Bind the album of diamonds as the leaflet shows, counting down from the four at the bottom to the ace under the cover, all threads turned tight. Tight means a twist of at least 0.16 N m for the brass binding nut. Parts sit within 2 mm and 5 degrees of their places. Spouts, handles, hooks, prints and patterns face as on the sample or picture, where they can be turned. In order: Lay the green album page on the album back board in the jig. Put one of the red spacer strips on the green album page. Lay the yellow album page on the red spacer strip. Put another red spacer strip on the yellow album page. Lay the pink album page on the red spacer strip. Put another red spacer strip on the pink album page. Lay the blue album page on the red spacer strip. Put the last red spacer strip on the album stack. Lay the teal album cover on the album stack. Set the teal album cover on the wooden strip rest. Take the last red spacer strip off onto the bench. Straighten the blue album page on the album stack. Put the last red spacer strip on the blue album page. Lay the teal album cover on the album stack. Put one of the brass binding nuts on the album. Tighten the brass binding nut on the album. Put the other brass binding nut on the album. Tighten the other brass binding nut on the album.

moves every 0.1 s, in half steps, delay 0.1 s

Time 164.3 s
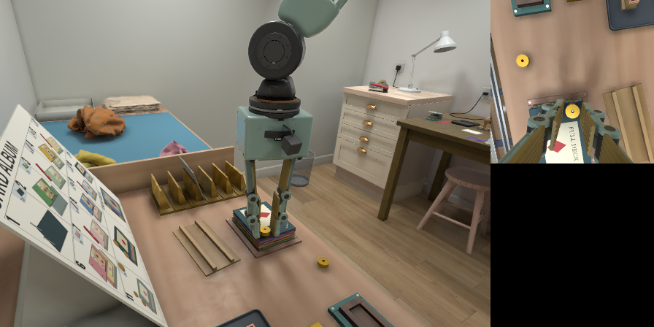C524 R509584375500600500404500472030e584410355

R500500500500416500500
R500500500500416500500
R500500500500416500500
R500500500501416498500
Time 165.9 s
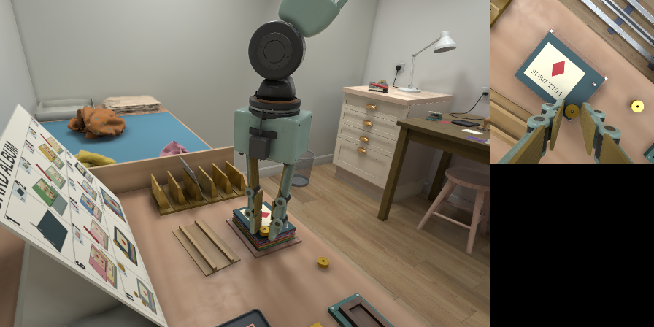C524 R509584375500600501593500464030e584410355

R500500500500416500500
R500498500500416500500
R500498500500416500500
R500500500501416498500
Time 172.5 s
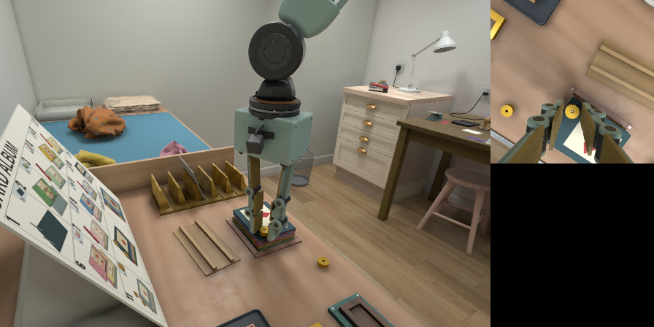C524 R509584375500600501414499552030e584410355

R500500500500416500500
R500500500501416498500
R500500500501416498500
R500500500498416499500
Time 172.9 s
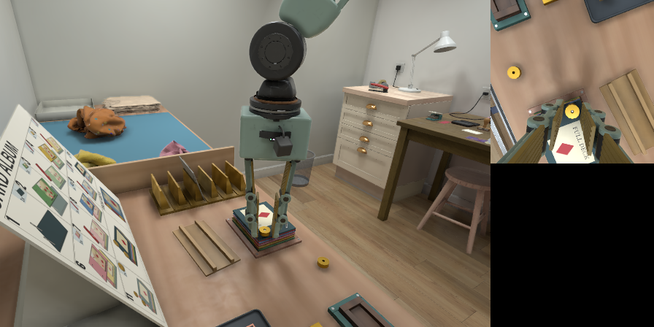C524 R509584375500600501400500494030e584410355

R500500500498416499500
R500500500500416500500
R501500498500416500500
R500498500500418500500
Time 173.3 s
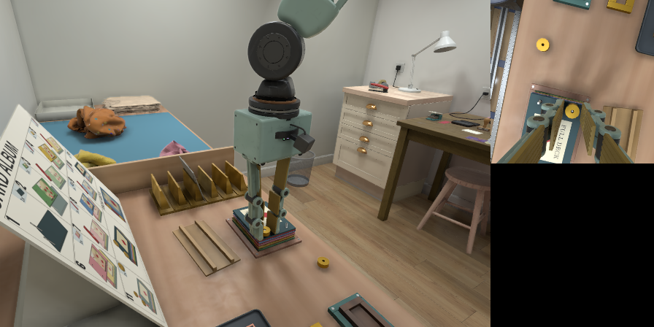C524 R509584375500600500422500438031e584410355

R500500500500416500500
R500500500500416500500
R500500500501416498500
R500500500501416498500
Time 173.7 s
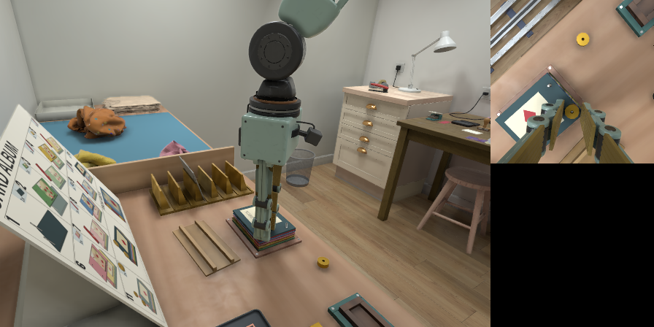C524 R510584375500600500478500402030e584410355

R500500500500416500500
R502500501500416500500
R500500500500416500500
R498500499500416500500
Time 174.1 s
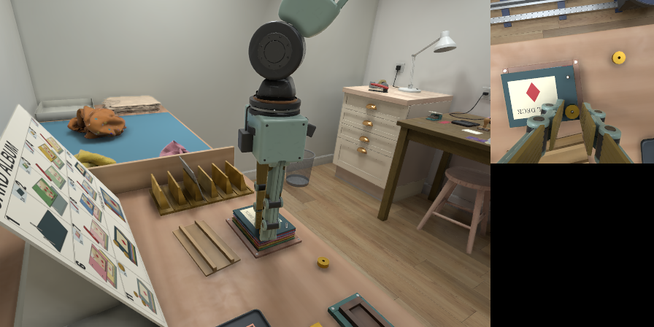C524 R510584375500600501530501405030e584410355

R500500500500416500500
R500500500500416500500
R500500500500418500500
R500500500500416500500
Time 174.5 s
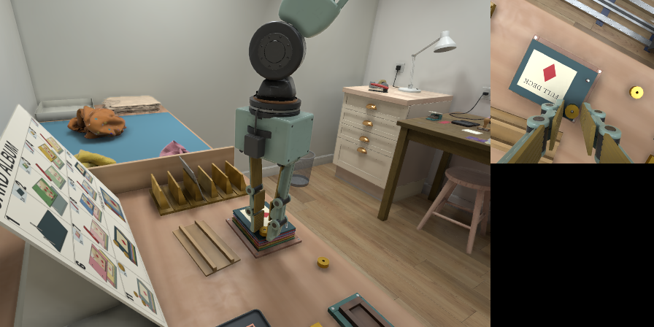C524 R509584375500600500579500439031e584410355

R500500500501416498500
R500500500501416498500
R500500500500416500500
R500500500500416500500
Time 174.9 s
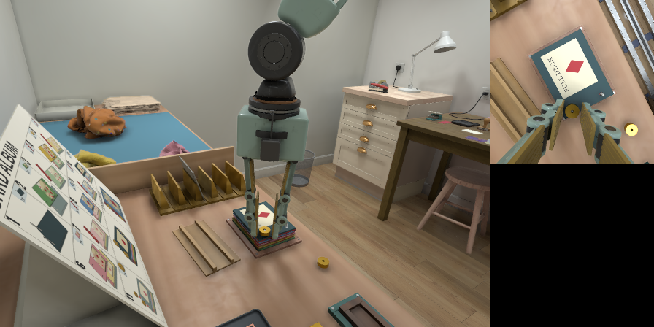C524 R509584375500600501600500494030e584410355

R500500500500416500500
R500500500500416500500
R502498501500432500500
R500500500500464500500
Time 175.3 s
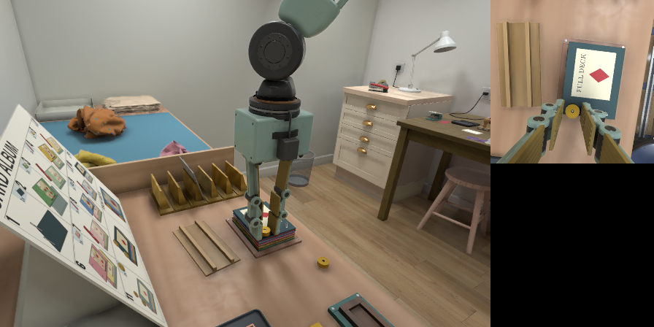C524 R509584375500600501585500552030e584410355

hold
R500500500500500500500
R500500500500500500487
hold
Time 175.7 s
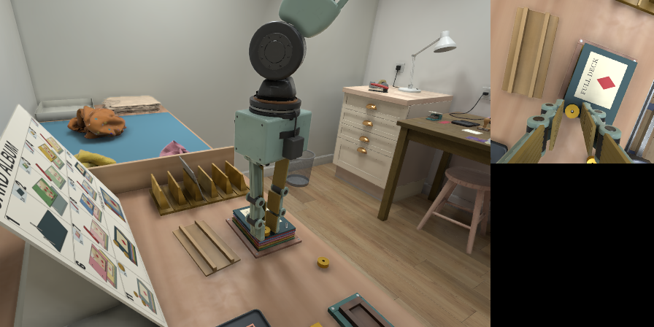C524 R509584375500600501576500565030e584410355

hold
hold
hold
hold
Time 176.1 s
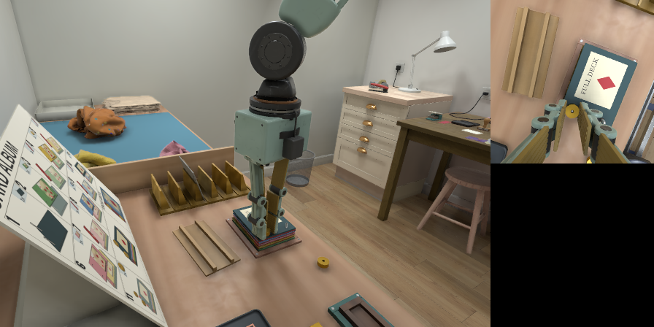C524 R509584375500600501576500565021e584410355

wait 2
R500500500500534500500
R500502500500568500500
R500502500500586500500
R500502500500588500500
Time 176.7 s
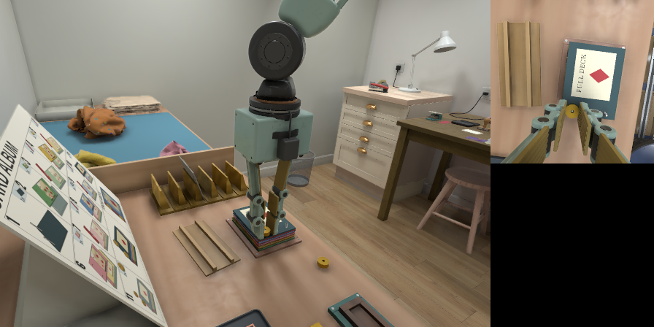C524 R509584375500600501592500539021e584410355

R500502500500588500500
R500502500500586500500
R500502500500586500500
R500502500500586500500
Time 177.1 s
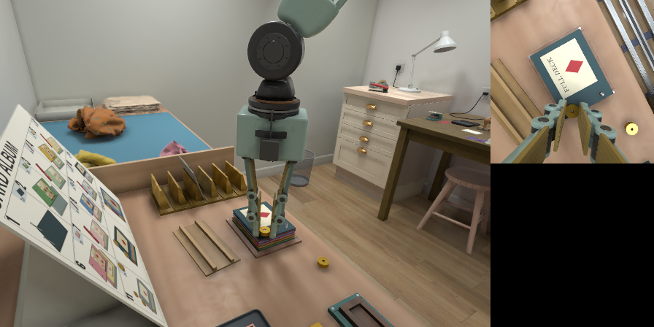C524 R509584375500600501596500470021e584410355

R500502500500588500500
R500502500499588502500
R500502500502588501500
R502502501502586501500
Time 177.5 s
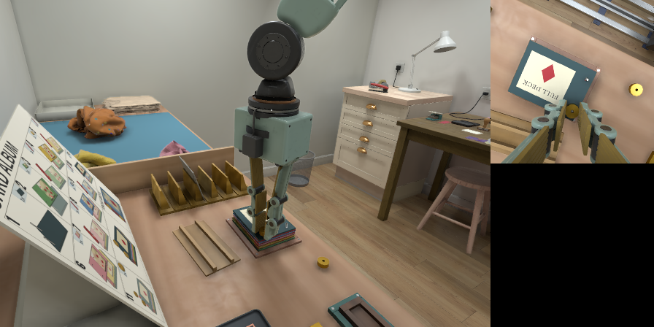C524 R509584375500600500566500425021e584410355

R500502500500586500500
R500502500499588502500
R500502500500588500500
R500502500500588500500
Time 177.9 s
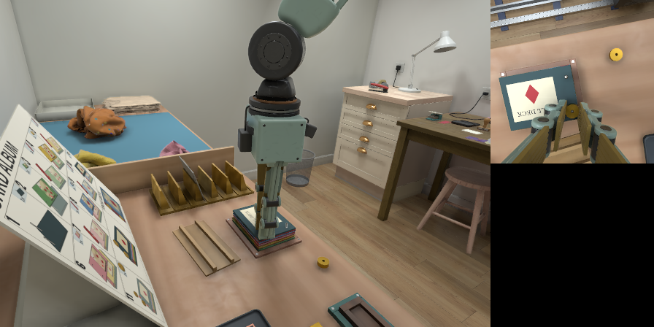C524 R509584375500600500509500400021e584410355

R500502500500586500500
R500502500500586500500
R500502500500586500500
R500502500500588500500
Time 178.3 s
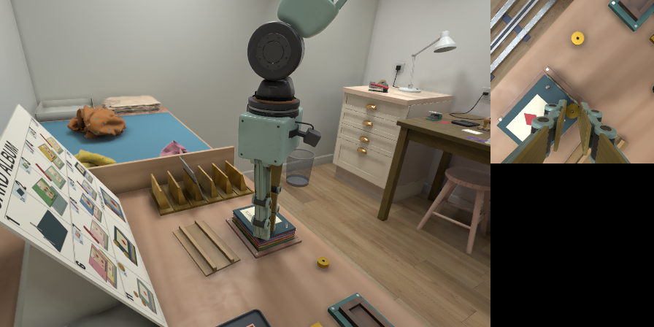C524 R509584375500600500450500414021e584410355

R500502500500588500500
R500502500502588501500
R500502500502586501500
R500502500500586500500
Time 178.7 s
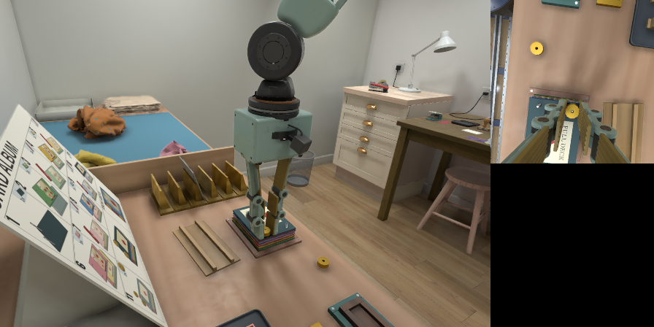C524 R509584375500600501408500460021e584410355

R500502500499586502500
R500502500499588502500
R500502500500588500500
R500502500500588500500
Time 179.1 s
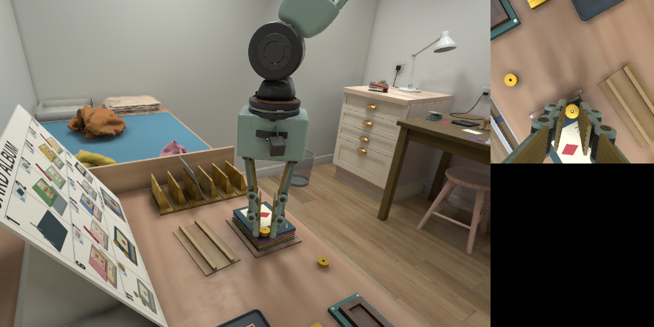C524 R509584375500600501402500521021e584410355

R500502500500586500500
R500502500500586500500
R500502500502588501500
R500502500502588501500
